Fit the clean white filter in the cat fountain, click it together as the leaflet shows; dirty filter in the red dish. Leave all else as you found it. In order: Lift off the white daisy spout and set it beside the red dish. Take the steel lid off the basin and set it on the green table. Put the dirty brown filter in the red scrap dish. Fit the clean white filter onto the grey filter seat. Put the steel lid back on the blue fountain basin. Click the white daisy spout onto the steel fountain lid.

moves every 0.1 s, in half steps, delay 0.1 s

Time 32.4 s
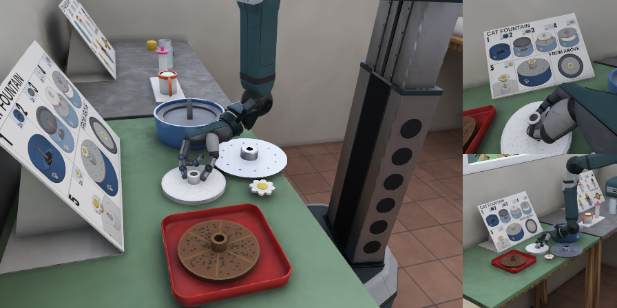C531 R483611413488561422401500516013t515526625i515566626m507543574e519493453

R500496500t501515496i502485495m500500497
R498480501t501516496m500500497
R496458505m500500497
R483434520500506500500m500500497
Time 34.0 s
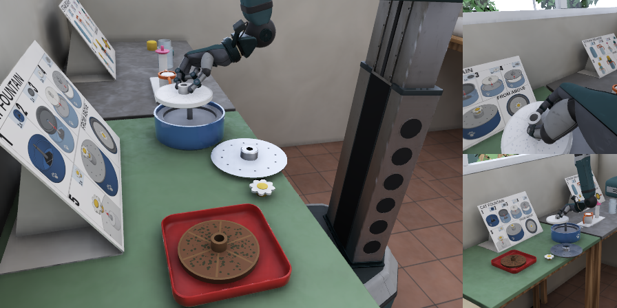C531 R474578462460562432414500551012t515527624i515564625m507544563e506461481

R505522554501514502500
R498514528
R501506511
hold
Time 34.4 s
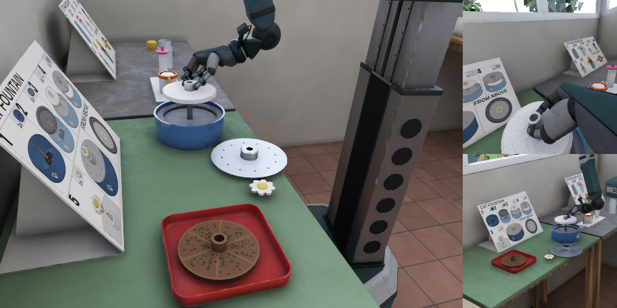C531 R476581474453561436419500559012t515527624i515564625m507545563e503466489

hold
hold
hold
hold
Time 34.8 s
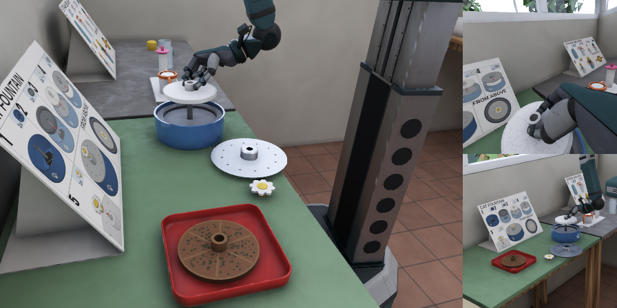C531 R476582475453561436419500559012t515527624i515564625m507545563e503466489

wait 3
R499508503
R498516505499502498500
R498524505
R499528503
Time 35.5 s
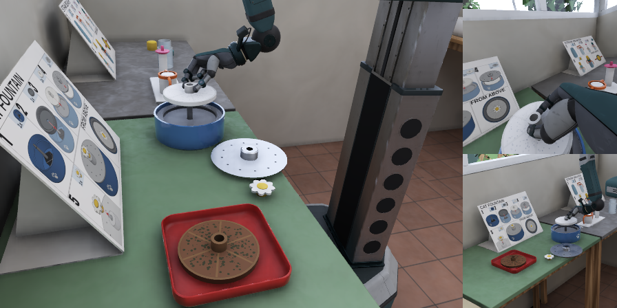C531 R476584475453561437420500560012t515527624i515564625m507545563e503468489

R500538500
R500546500
R500548500
R501544502
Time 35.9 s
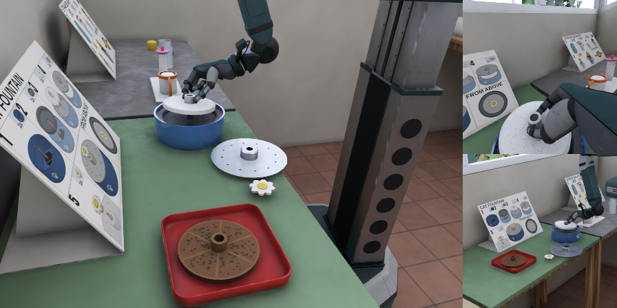C531 R476592475453561436420500560012t515527624i515564625m507545563e502476489

R501536502
R502526504
hold
R501504502
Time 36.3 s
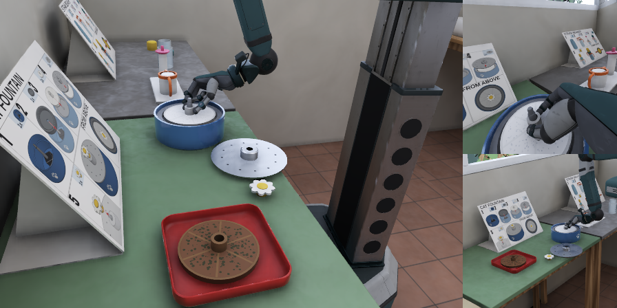C531 R476599475453561436420500560012t516527624i515564625m507545563e502483489

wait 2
Rt500512497i502490497
Rt500504499i501497499
Rt500499500i500501500
R501496502
R504484507t500498500i500503500
R511468508500502500500t500499500i500501500
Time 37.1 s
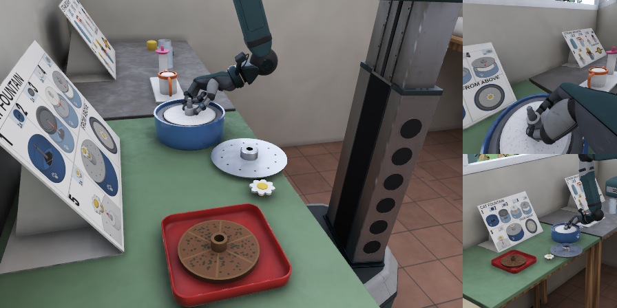C531 R476599475453561437420500560015t516525624i515565625m507545563e502484489

R530452501500498500500t500492500i500508500m500500502
R547442487500494500500t500486500i500515501m500499506
R564446472502488499500t500488500m500498507
R576458459502484499500i500509500m499499507
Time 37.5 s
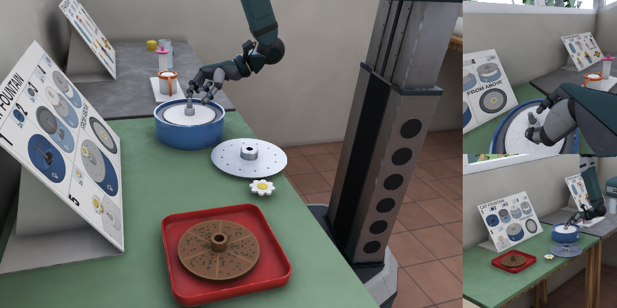C531 R481590475454562436419500559025t516518625i515573625m507544565e502476489

R583476451502480499500m499500505
R585494448500478500500
R584518448500476500500m500501502
R578538451502476499500
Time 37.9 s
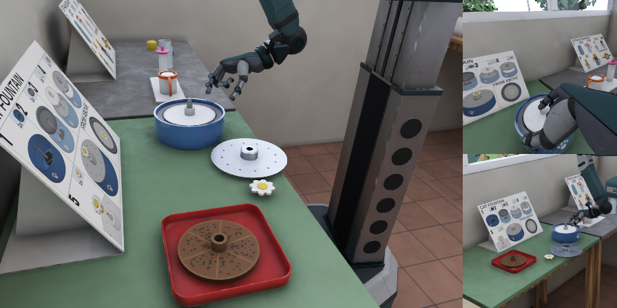C531 R498584467463563432412500548036t515511624i515582625m506543573e505475478

R569556458502478499500
R558564464500480500500
R543556474500486500500
R529538483500490500500
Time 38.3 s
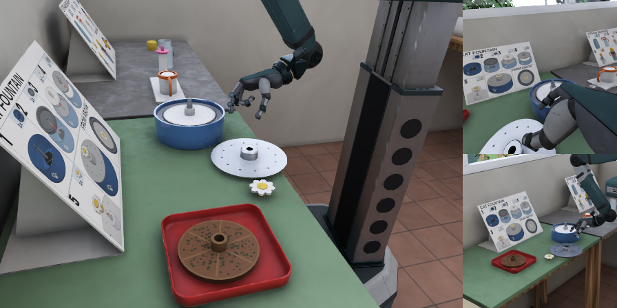C531 R513595458474564428406500534037t516511624i515582625m506544574e510490467

R516520492
hold
hold
hold
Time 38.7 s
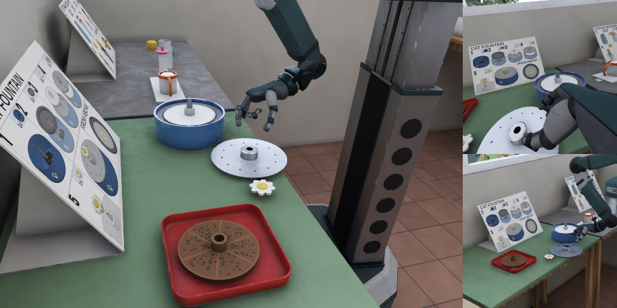C531 R517600456477564427404500529037t516511624i515582625m506544574e513496464

hold
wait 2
R496510484500496500500
R493524465500490500500
R490536449500488500500
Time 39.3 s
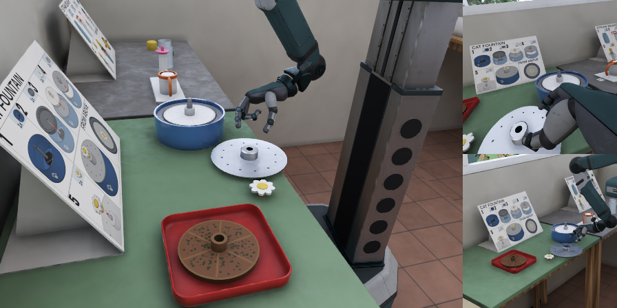C531 R516601454479564426404500528037t516511624i515582625m506544574e513496463

R491542446502486499500t500505500i500495500
R492540457502490499500
R495532473500494500500i500495500
R498518487t500504500i500495500
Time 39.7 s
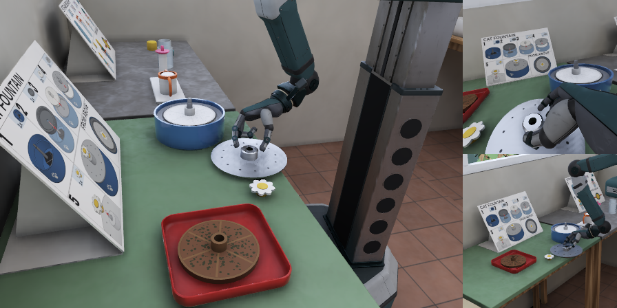C531 R514610444485564425402500520031t516515624i515578625m506544574e518499458

Rt500504500i500495500
Ri500495500
Rt500499500i500495500
R500500500t499500500i499500500
Rt500507499i500494499m500500499
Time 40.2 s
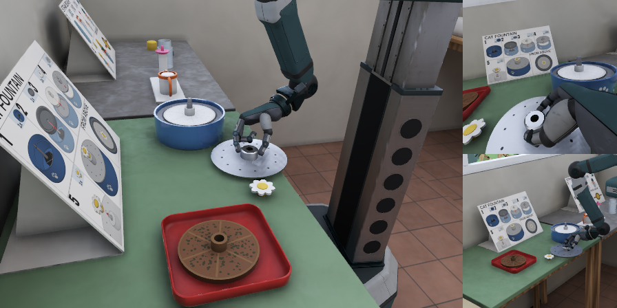C531 R514611443485564425402500519027t515517625i515573625m506544574e519501457

Rt501515497i502487497m500500497
Rt501519496i502482495
R500496500i502483496m500500497
R500482500t501519496i502482495m500500497
R500462500500500500500m500500497
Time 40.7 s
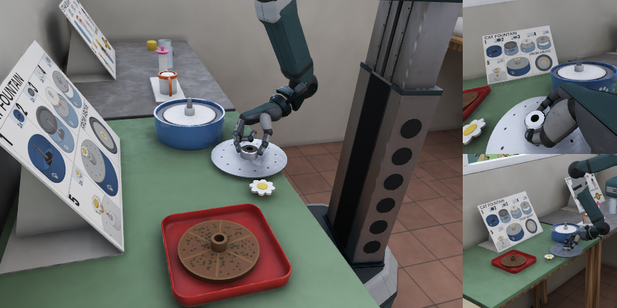C531 R515611443486564425402500519023t515519624i515571625m506544570e518500457

R500438500m500500497
R500416500
R500402500i502482496m500500497
R498398505500502500500
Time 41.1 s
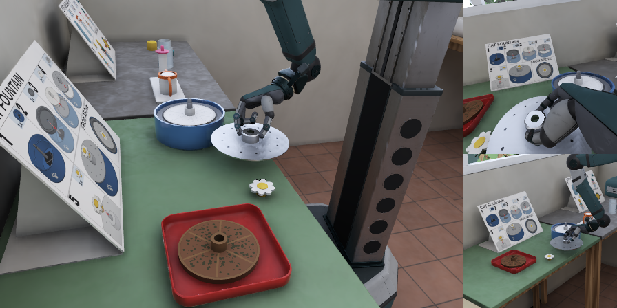C531 R514597443486564425402500519023t514519624i515571625m506544567e517490456

R491406522500508500500m500500497
R481422546500516500500
R465452567498524501500
R453480580498530501500t503519496m500501499
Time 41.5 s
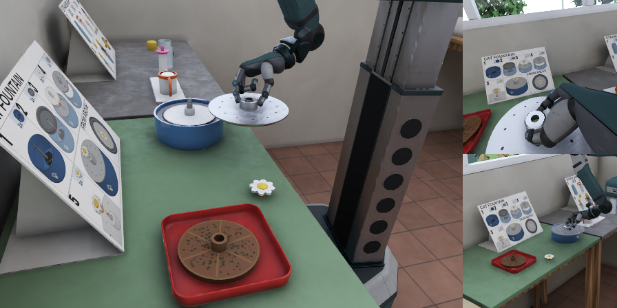C531 R511579450480565426404500526023t514519624i515571625m506544564e514471460

R438496576500530500500
R424500566500528500500
R410500553500524500500
R405500544500520500500
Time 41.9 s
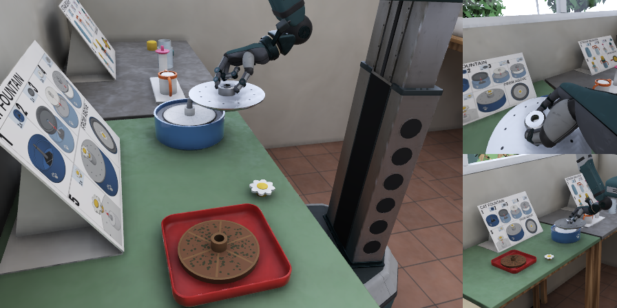C531 R497578464465564432411500545024t515519624i514571625m506545563e507467475

R407504538501516502500
R418508537501514502500
R439514534500512500500
R461516529500508500500
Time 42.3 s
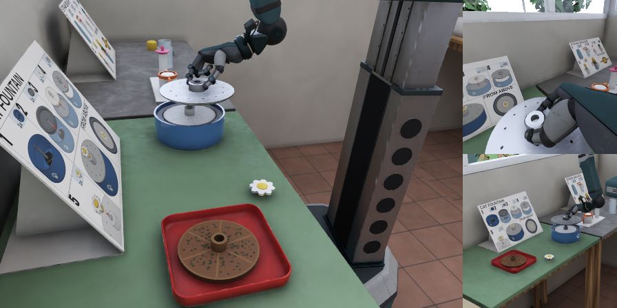C531 R479579471457564436417500555024t515519624i514571625m506545563e504463485

R482512518502504499500
hold
hold
hold
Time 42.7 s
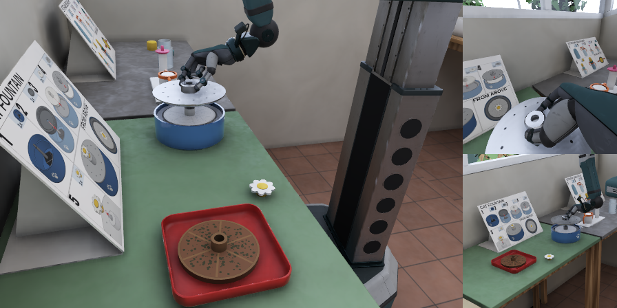C531 R475581474456565437418500557024t515519624i514571625m506545563e503464489

hold
R500506500
R498514501
R500520500t501519496
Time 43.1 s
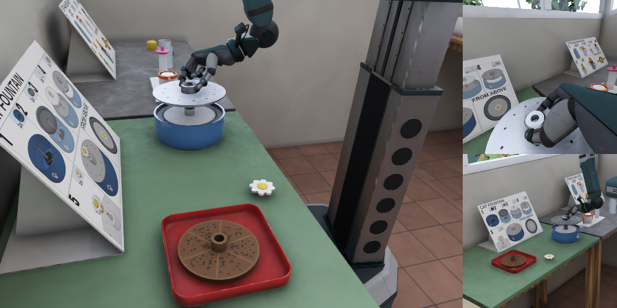C531 R475582474456565438418500557024t515519624i514571625m506545563e503464489

R501522502
R501528502
R501536502
R500536500
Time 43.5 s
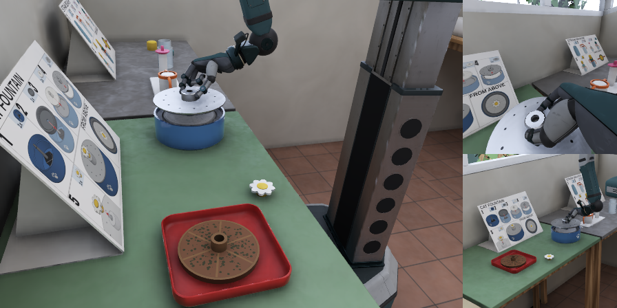C531 R475588474456565438418500558024t515519624i514571625m506545563e503470489

R500532500
R500526500
R501520502
R501510502
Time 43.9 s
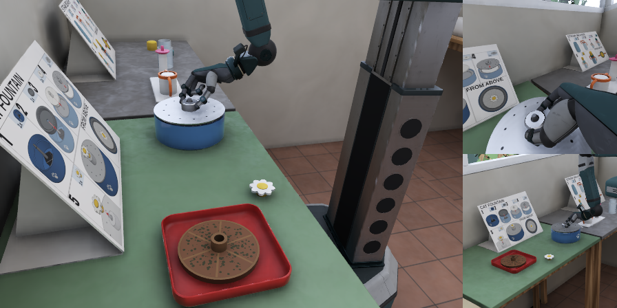C531 R475594474456565438418500557024t515519624i514571625m506545563e502477488

hold
hold
R500500500t501509498i502491498
R500500500498502501500t500499500i500499500
Rt500498500i500502500
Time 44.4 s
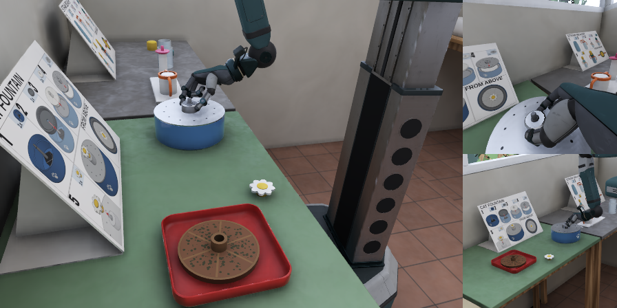C531 R475595474456564438418500558024t515519624i515571625m506545563e502478489

R500500500500500500500t500496500i500504500
Rt500496500i500505500
R501498502t500499500i500501500
R505480506t500497500i500506500m500499504
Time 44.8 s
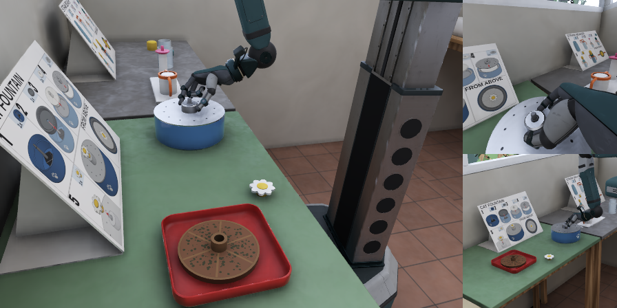C531 R475595474456564437418500558031t515514624i515576625m506545563e502478489

R513462504t500496500i500507500m500500506
R531448482500494500500t500493500i500510500m500500506
R549446455500486500500m500500506
R561452431498480501500m500499505
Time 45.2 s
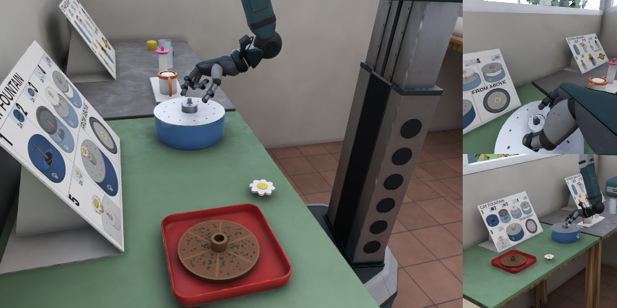C531 R480587473457564436417500556040t514510624i515584625m506545569e503472488

R566466417498474501500m500499504
R568478409498472501500t501499500
R570490408498470501500
R570504408498470501500
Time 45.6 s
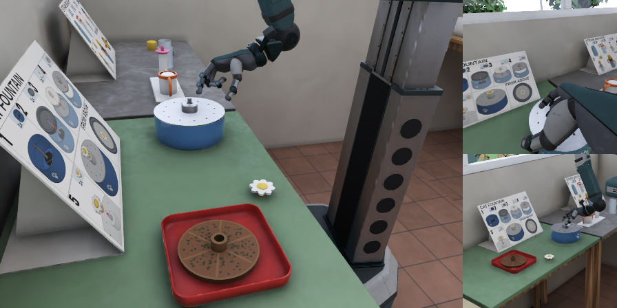C531 R493581456469564429408500540043t515507624i515586625m506543574e507467474

R570518408498468501500
R566536413497470499500
R560554420497472499500
R555570427500474500500
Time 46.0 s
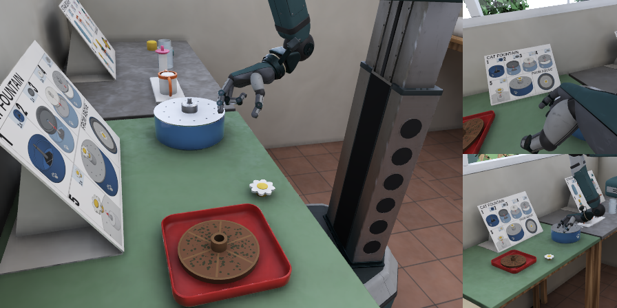C531 R507586438485563424402500520043t515507624i515586625m506543574e515472457

R551576436500476500500
R540562451499482498500
R527544466499488498500
R513522482
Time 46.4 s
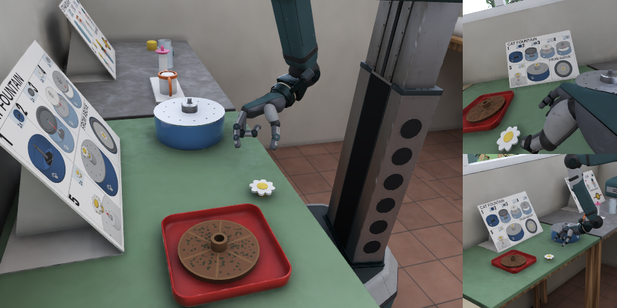C531 R517599426496563422400500505043t515507624i515586625m506543574e524486446

R504508495500498500500
hold
hold
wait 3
R502506486500496500500
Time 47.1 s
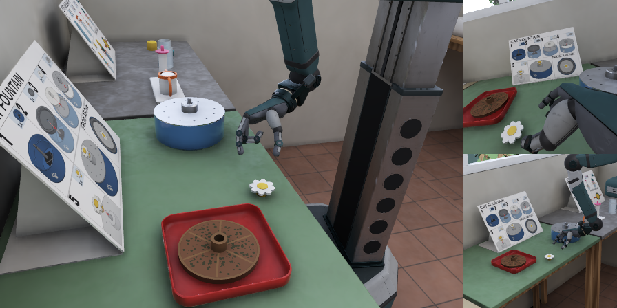C531 R518601425497563422400500503043t515507624i515586625m506543574e525488445

R502514470500494500500
R503522453500490500500
R504528442500488500500
R503530440500488500500
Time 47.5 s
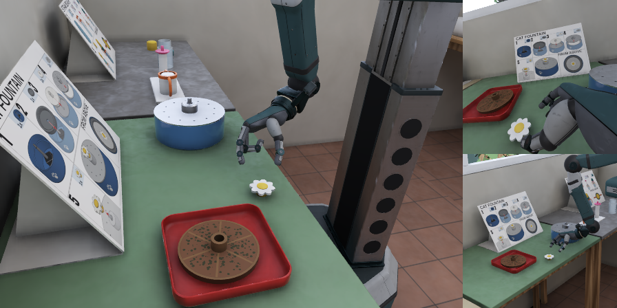C531 R519605418501563422400500498043t515507624i515586625m506543574e528490443

R504530446500490500500
R504528464500494500500
R503524479500496500500t500506500i501494500
R500516491t500512500i501488500
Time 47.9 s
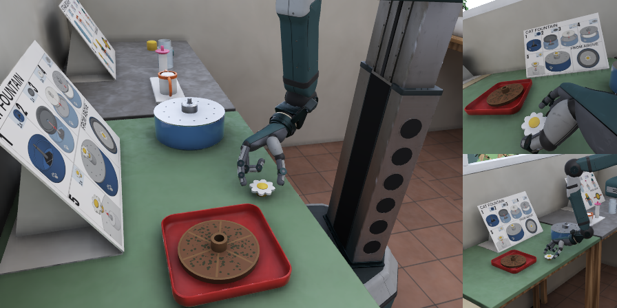C531 R520611408506562422400500492043t515507624i515586625m506543574e533494439

Rt499512500i500488500
Rt500510500i500490500
Rt500503500i500494499
Rt501517497i502481496m500500498
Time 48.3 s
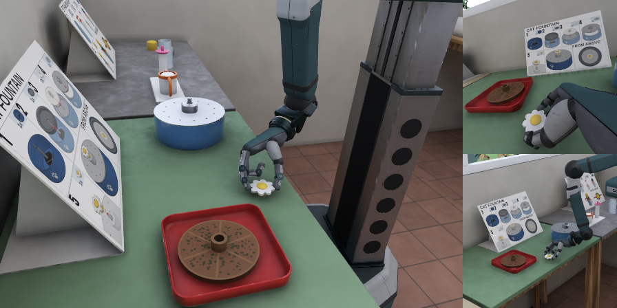C531 R520612407507563422400500492030t515515625i515577626m506543574e533496439

Rt503530493i504469491m500500497
Rt503535491i504467490m500500497
Rt503536489i504465488m500500497
Rm500500497
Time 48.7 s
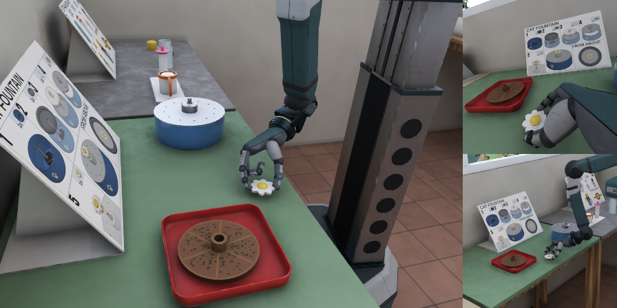C531 R520613407506563422400500492029t515516624i514575625m506543571e533496439

Rt503536489m500500497
Rm500500497
hold
Rt502536489m500500497
hold
R500496500
R499480503i506465488m500501498
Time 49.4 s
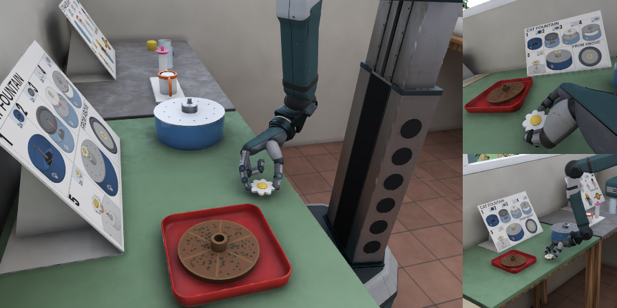C531 R520612407506563422400500492028t516516624i514575625m506544565e533496439

R496458506500502500500
R482440527500508500500
R469430549500514500500
R457430569500520500500t501536489
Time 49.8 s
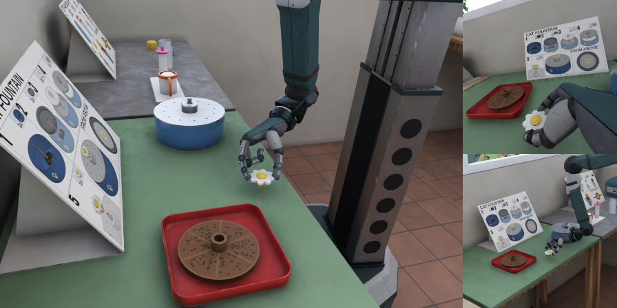C531 R518605410505563422400500494029t516516624i514575625m506545563e531488439

R450436577500524500500
R446442584500526500500
R445448586500528500500
R442452590498528501500
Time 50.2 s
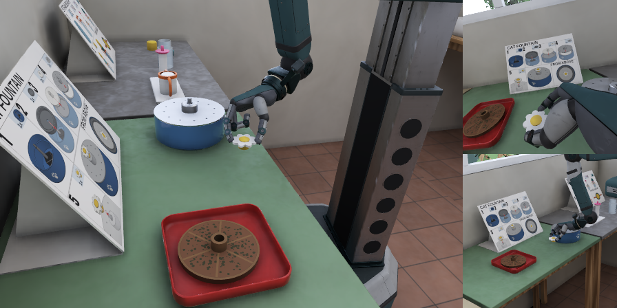C531 R508591425493563423400500510029t514516624i514575625m506545563e521476448

R441458591498530501500
R440464593500530500500
R439470596500530500500
R437480597501530502500
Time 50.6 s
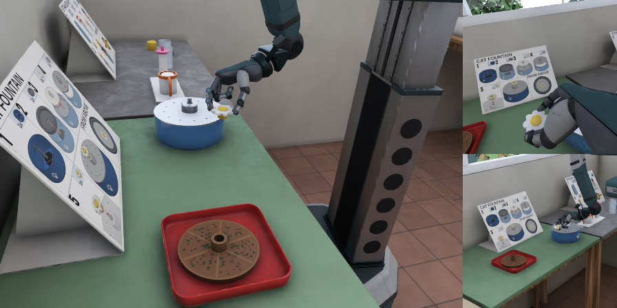C531 R496582444477563425405500530029t514516624i514575625m506545563e512468463

R437488597500530500500
R439498596500528500500
R442506590500526500500
R455516570500520500500
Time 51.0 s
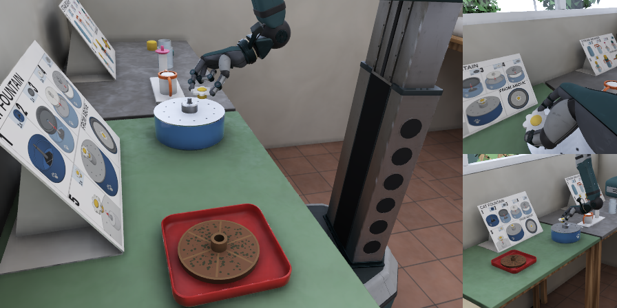C531 R483579463462562432413500549029t514516624i514575625m506545563e506464480

R471520549500514500500
R487514527
R495504512
hold
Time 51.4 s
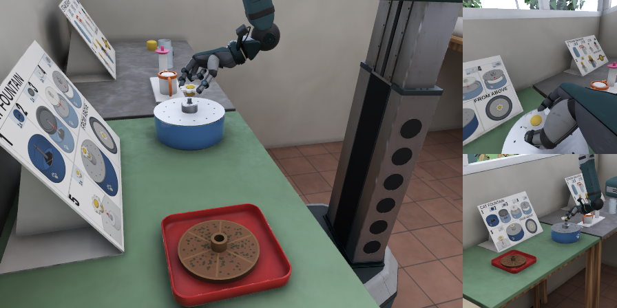C531 R476583474455562436419501558029t514516624i514575625m506545563e503466488

R499500503
hold
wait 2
R499506498
R499514498
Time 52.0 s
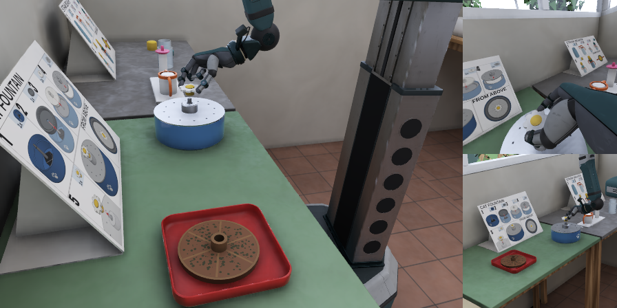C531 R476583474455563437419500558029t514516624i514575625m506545563e503466489

R499518498
R500518500
R500516500
R500516500
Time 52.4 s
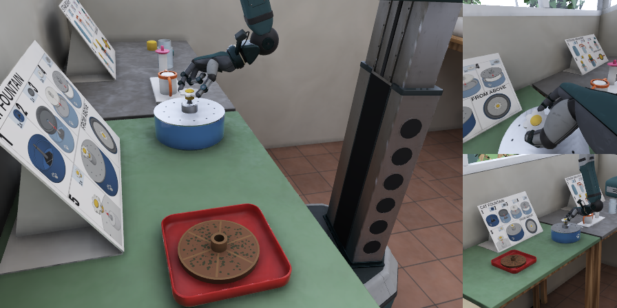C531 R475586474455562436419500558029t514516624i514575625m506545563e503470488

R500514500
R500512500
R501512502
R501514502502500499500
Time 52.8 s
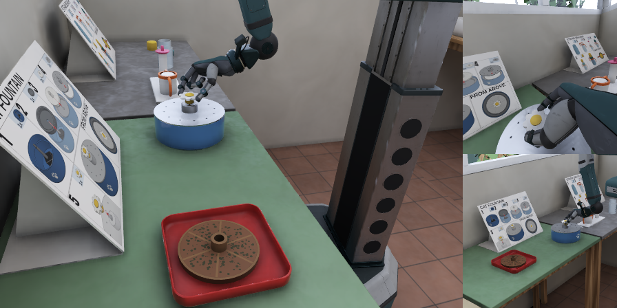C531 R475588474455562436419500558029t514516624i515575625m506545563e502472488

R500514500
hold
hold
R500504500
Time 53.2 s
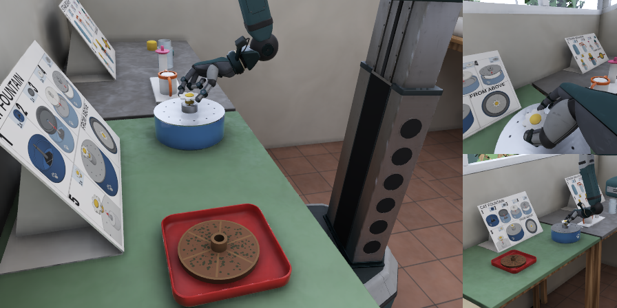C531 R475589474454562436419500558028t516517624i515576625m506545563e502473488

R500496500
R500494500
R500492500
hold
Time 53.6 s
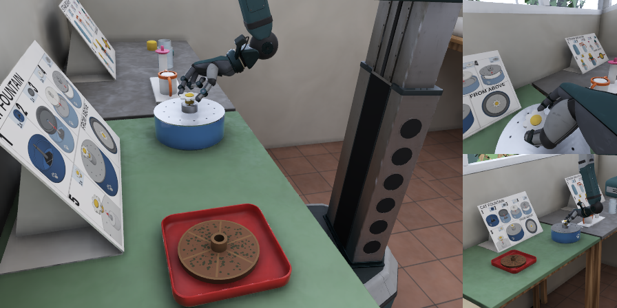C531 R475588474455563437419500558029t514516624i514576625m506545563e503472488

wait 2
R500498500t501519497i503481497
R500500500t501500500i500500501
Rt500498500i500502500
Rt500496500i500504500
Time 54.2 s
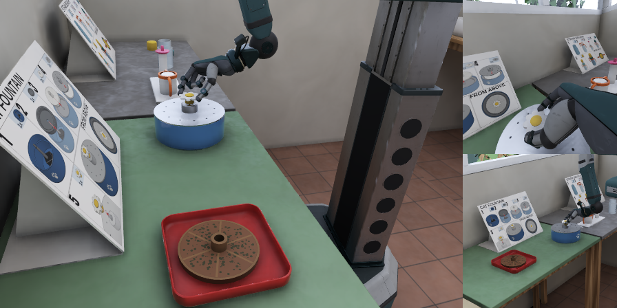C531 R475588474455563437419500558031t514514624i514577626m506545563e503472488

Rt500491499i500509499m500499503
Rt502492500i501509500m500500506
Rt502497500i501504500m500499507
Rt501501500m500500506
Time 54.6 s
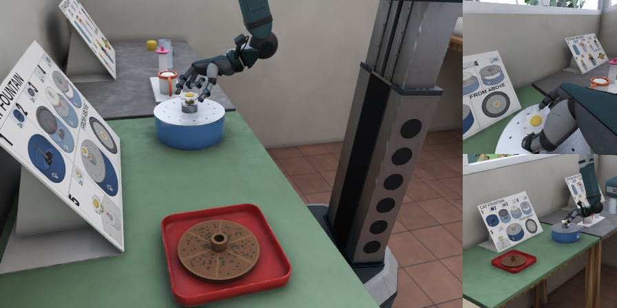C531 R475588474455563437419500558043t514506624i514586625m506544567e503472488

Rt500503500m500500505
R503498501t500499500i500502500
R505482506m500500502
R513462516500504500500t500494500i500506500m500500501
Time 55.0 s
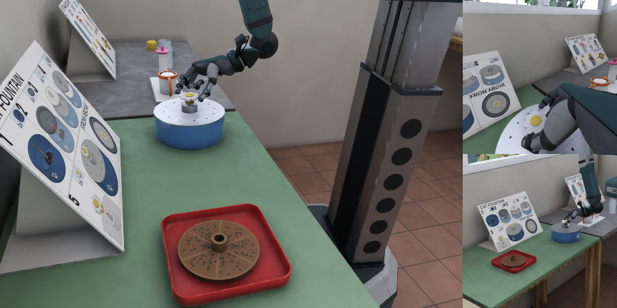C531 R476588474455563437419500558042t515508624i515586626m506544573e503472488

R527444536500508500500t500484500i500516499
R542436555500514500500t500482499i500518498
R551436569500518500500
R552440572498518501500
